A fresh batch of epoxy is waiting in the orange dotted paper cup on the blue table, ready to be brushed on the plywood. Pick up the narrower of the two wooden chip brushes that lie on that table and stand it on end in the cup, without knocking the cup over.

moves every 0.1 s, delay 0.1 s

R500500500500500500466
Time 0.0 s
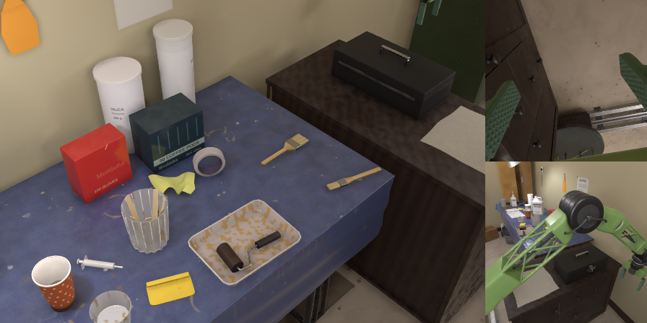C542 R690774771500600500572500569104e742652686

R501497496
R501493490500499500500
R502487478500495500500
R504483465500490500500
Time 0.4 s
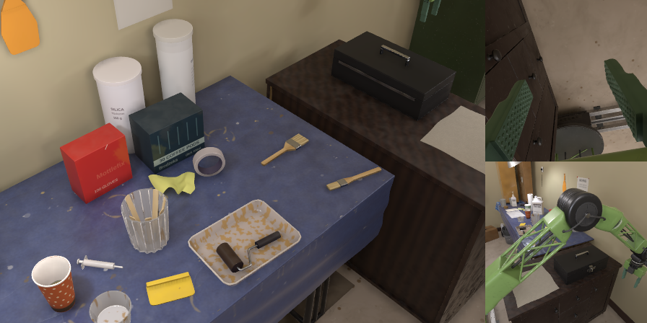C542 R690772768500600500571500570070e743650685

R505480455500486500500
R505482450500484500500
R505486448500484500500
R506488446499484500500
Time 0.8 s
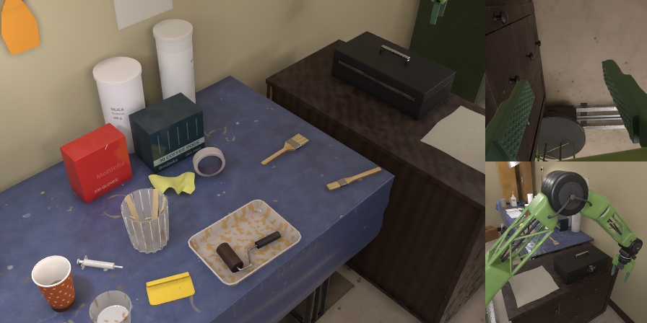C542 R692765749500600501555500584070e746637672

R505491446499484499500
R505494446499484499500
R505494445500483500500
R506495446500483500500
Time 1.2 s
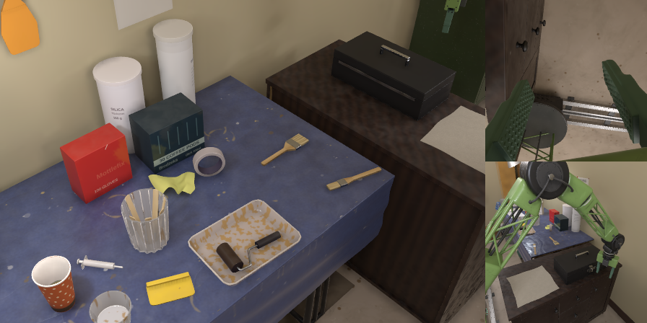C542 R695761726500600500533500594070e749625657

R506497449499485500500
R505499455499488500500
R503500466499492500500
R502499478500496500500
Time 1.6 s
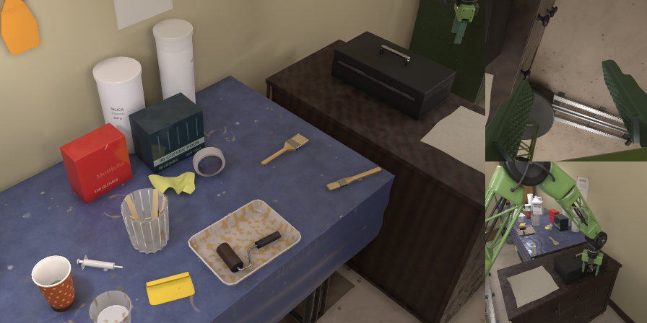C542 R697760705500600501513500599070e752617644

R501501489
R500500495
R500500499
hold
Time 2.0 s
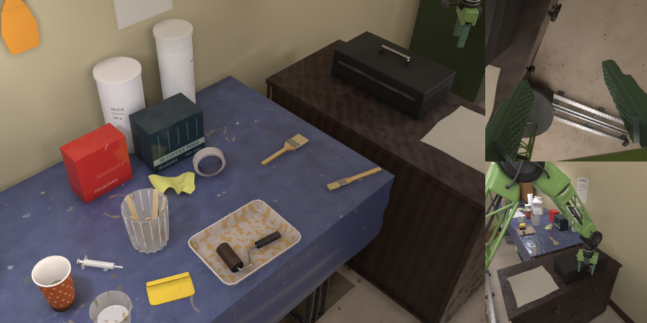C542 R698760700500600501511499599070e753615640

hold
B500502504
B500506514
B500511528
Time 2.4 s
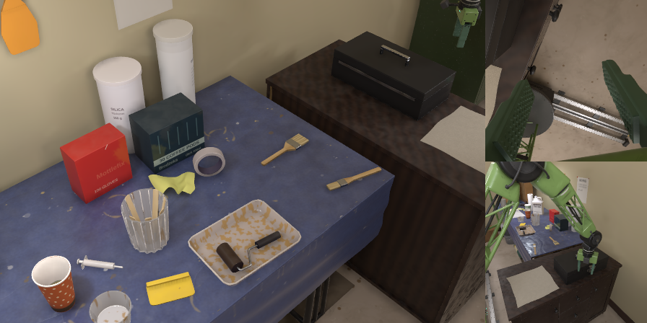C542 R697760699500600500510500599070e752615639

B501517542
B501522554
B502526563
B504528570
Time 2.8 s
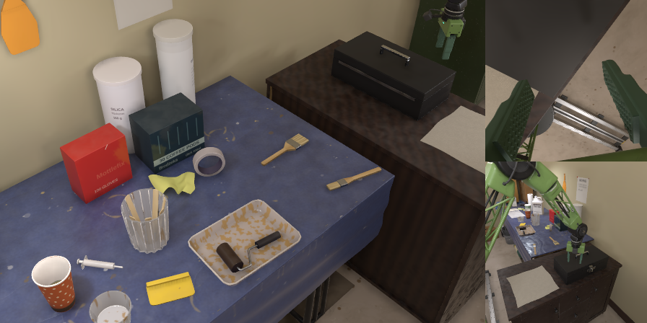C542 R674760676500600500497500600070e739615626

B506529574
B507530575
B508529573
B510526568
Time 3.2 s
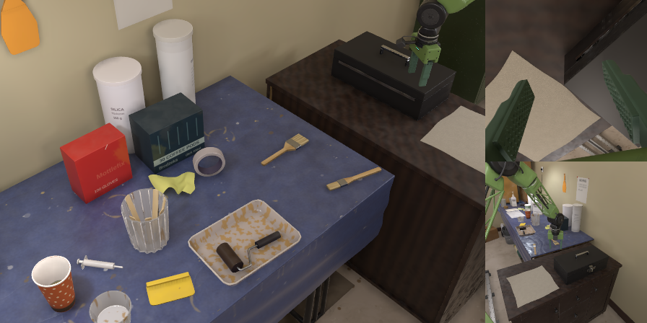C542 R642760633500600500475500597070e717615599

B510522561
B508519552
B507514540
B506509526
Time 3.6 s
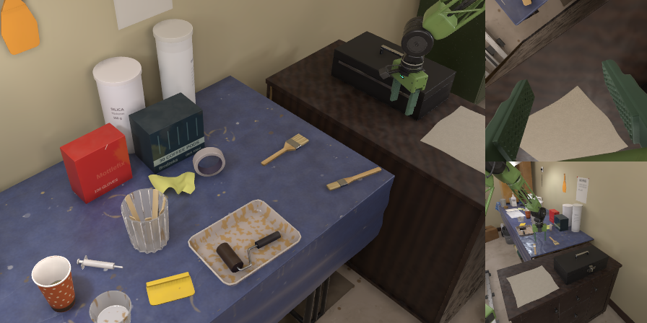C542 R623760596500600501459499591070e702615574

B503504512
hold
hold
hold
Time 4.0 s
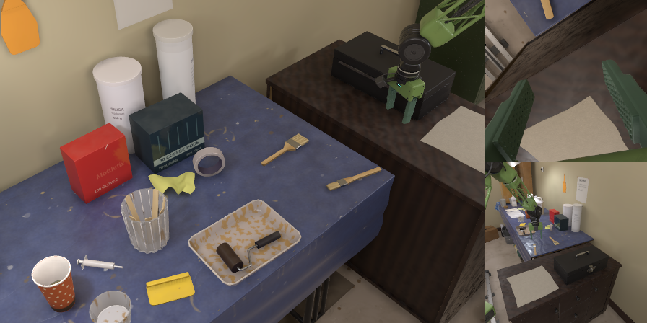C542 R619760589500600500456500590070e698615567

hold
R497504497500500500460
R493510493500500501460
R486521487499500502460
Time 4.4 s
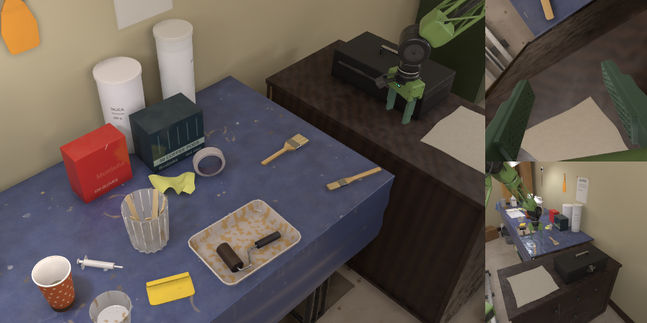C542 R619761588499600500456499590064e698615567

R482529484498500503500
R480537483497500505500
R482539484497500508500
R484541486496500509500
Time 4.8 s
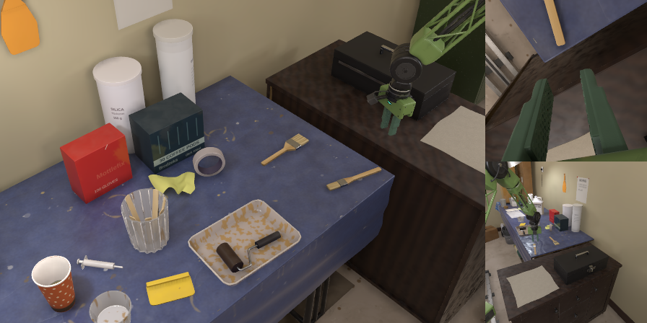C542 R611774581494600497456500590028e688621566

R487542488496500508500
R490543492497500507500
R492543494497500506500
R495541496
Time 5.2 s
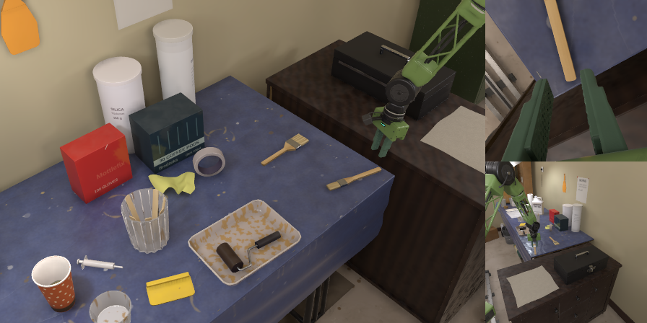C542 R606792577483598492456500590028e677630568

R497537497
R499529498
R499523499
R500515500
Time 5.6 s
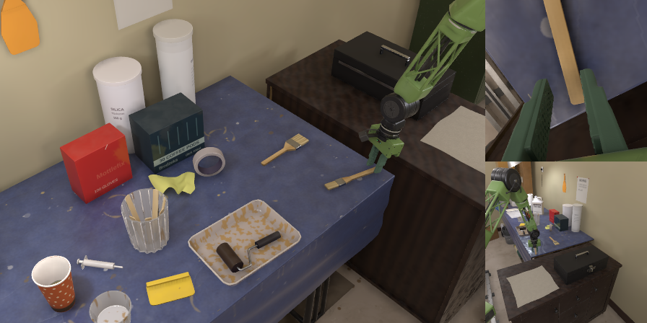C542 R605807576481598491456500590028e666640570

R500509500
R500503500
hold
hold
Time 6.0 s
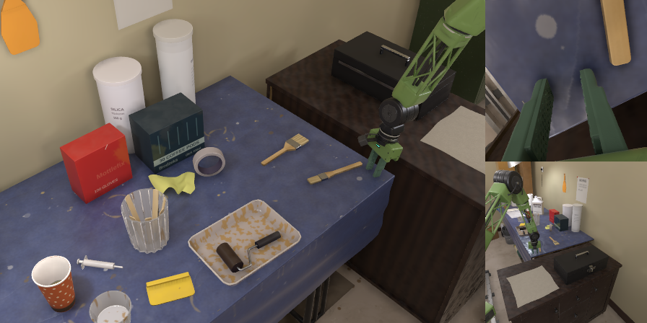C542 R605810575481598491456500590028e663643571

hold
R500496500
R499490500
R494482503
R487478506
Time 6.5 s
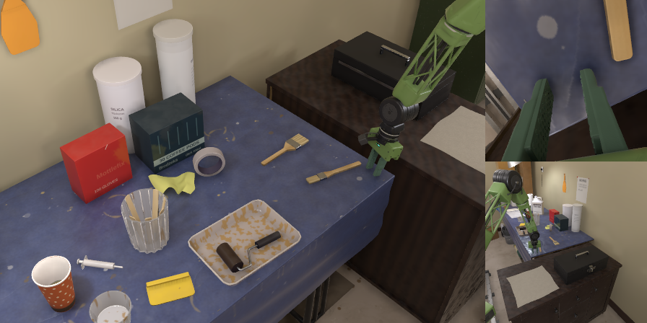C542 R605808575481598491456500590028e664642571

R479483510
R473493513
R472505513
R476512511
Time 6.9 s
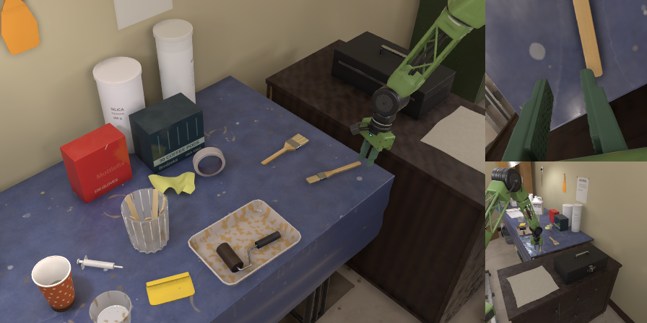C542 R596802579481598491456500590028e665640572

R485516506
R494518503
R498513501
R500509500
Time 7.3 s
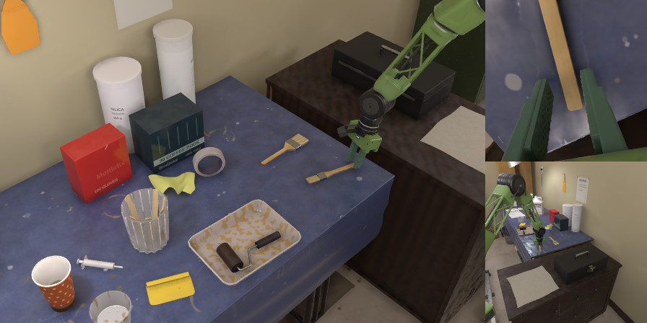C542 R590808582481598491456500590028e659647574

hold
hold
hold
R500500500500501500471
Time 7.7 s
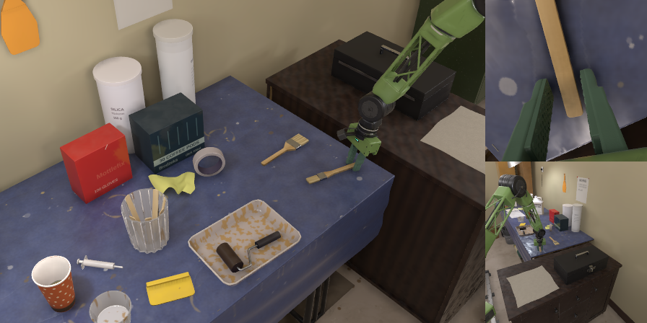C542 R590810582481598491456500590028e658648574

hold
hold
hold
hold
